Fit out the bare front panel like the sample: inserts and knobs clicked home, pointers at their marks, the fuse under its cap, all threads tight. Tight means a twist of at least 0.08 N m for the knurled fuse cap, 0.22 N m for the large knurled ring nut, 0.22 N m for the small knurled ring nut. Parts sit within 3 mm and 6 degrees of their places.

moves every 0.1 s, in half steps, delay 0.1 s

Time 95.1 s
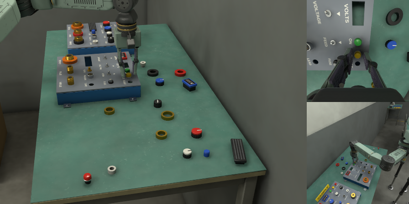C531 R477648542501600500598499520030e387591556

R494496499
hold
hold
hold
R500500500500500502470
hold
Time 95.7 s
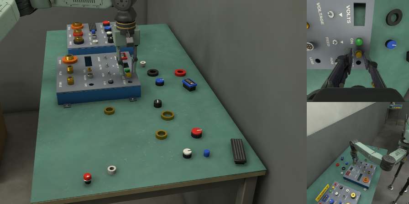C531 R476647542501600500598499520030e387591556

R500500500500500500500
hold
hold
hold
hold
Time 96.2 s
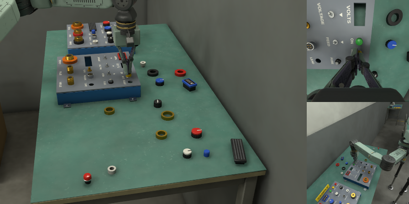C531 R476647542500600500598500520000e387591556

hold
R500504500
R500508500
R500510500
R500512500
